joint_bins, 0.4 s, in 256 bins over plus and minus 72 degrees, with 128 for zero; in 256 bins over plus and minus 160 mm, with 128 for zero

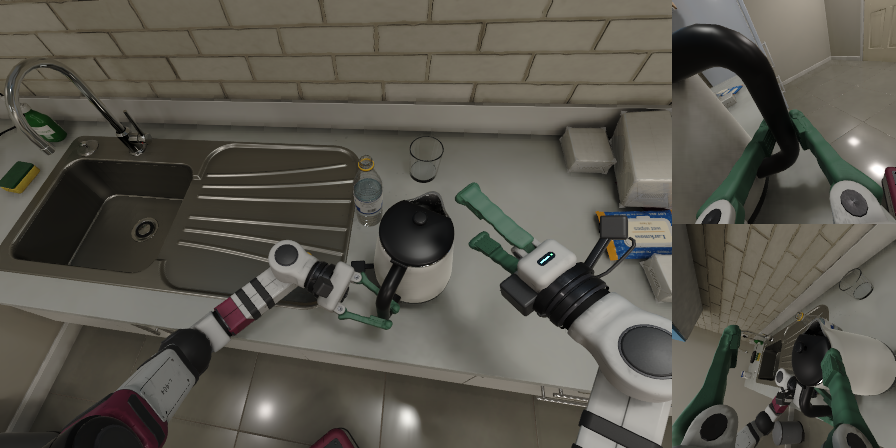R joints 75 -6 30 -100 63 4, 577 197 335, 11 97 -23, 21 -25 -95, 100. L joints 5 34 78 -63 69 -99, 449 217 120, 43 -89 -15, -90 -41 -11, 14. Torso joints 839. Camera 332 88 741, 21 47 -86, 81 -58 -12

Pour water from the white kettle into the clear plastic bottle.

128 128 128 128 128 128 255 130 125 120 129 133 130 1 128
